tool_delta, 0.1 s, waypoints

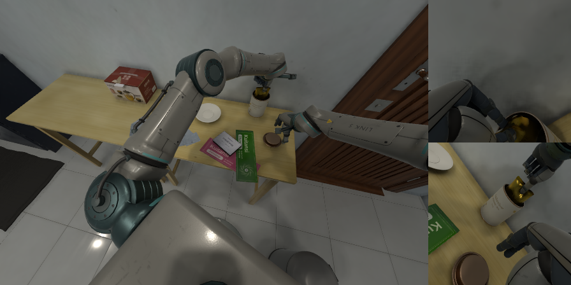R 286 523 391, 11 99 0, -3 0 100, 78, tips 15 1 122, 24 94 122, 6 94 123, -8 31 78, -18 32 70. L 244 492 640, 1 100 7, -13 7 -99, 0, tips 23 -40 121, 21 -56 121, 5 -29 74, -8 -26 67, -19 -29 66. Camera 1371, 0 84 54, 100 0 0

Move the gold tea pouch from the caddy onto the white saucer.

R500501500500500500501t500500500i500500501m500500500r500499499l500500500 L497496424500501500500t499490496i499511496m500500500r499500502l502500499
